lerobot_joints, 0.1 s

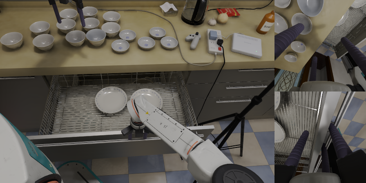R joints 96 44 64 121 59 81 -140, 469 -130 187, 0 0 -100, 26 -97 0, 65. L joints 155 -4 -24 91 37 -79 -4, 598 385 514, 0 0 -100, 0 -100 0, 116. Torso joints 676. Camera 171 -338 1022, 48 36 -80, 65 -76 4
{"right_j1.pos": 96.5, "right_j2.pos": 44.0, "right_j3.pos": 63.5, "right_j4.pos": 121.4, "right_j5.pos": 58.5, "right_j6.pos": 81.5, "right_j7.pos": -140.4, "right_grip.pos": 56, "left_j1.pos": 154.7, "left_j2.pos": -3.9, "left_j3.pos": -23.9, "left_j4.pos": 91.3, "left_j5.pos": 37.1, "left_j6.pos": -79.4, "left_j7.pos": -3.5, "left_grip.pos": 100, "t1.pos": 676.4}

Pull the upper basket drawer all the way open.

{"right_j1.pos": 96.9, "right_j2.pos": 45.8, "right_j3.pos": 62.8, "right_j4.pos": 123.1, "right_j5.pos": 58.3, "right_j6.pos": 81.4, "right_j7.pos": -140.6, "right_grip.pos": 47, "left_j1.pos": 154.7, "left_j2.pos": -4.0, "left_j3.pos": -23.9, "left_j4.pos": 91.4, "left_j5.pos": 37.0, "left_j6.pos": -79.3, "left_j7.pos": -3.5, "left_grip.pos": 100, "t1.pos": 676.3}
